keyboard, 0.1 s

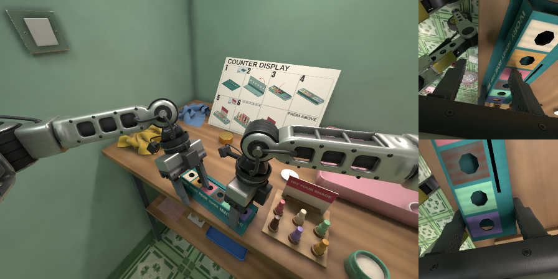R 78 384 227, -6 100 -7, 65 9 76, 63. L -34 353 265, 31 90 -31, 65 3 76, 60. Base. Camera 399, 0 59 81, 100 0 0

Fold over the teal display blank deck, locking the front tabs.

R> x2 L> f2
